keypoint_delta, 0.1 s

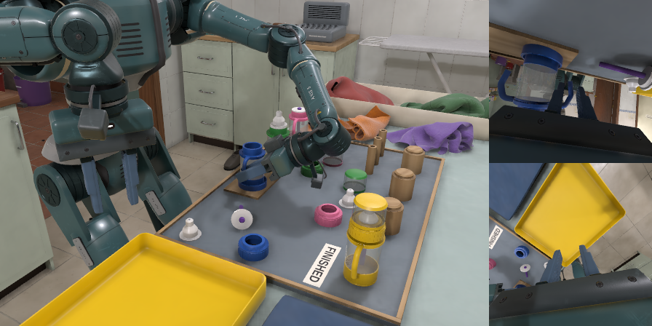R -169 276 470, 0 100 1, -89 0 -46, 34. L -1 419 816, -81 52 27, -33 -3 -94, 24. Base. Camera 1291, 0 43 90, 100 0 0

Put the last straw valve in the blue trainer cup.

R500500500 L512492496501500500501500500 B500500500
